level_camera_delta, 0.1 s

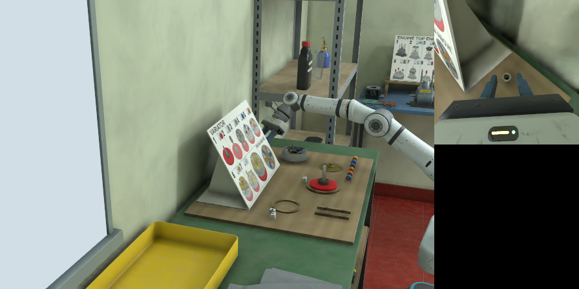R 182 723 2027, -61 71 -34, -49 0 87, 42. Base. Camera 799, 0 34 94, 100 0 0

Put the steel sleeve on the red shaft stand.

R492521495499500501500
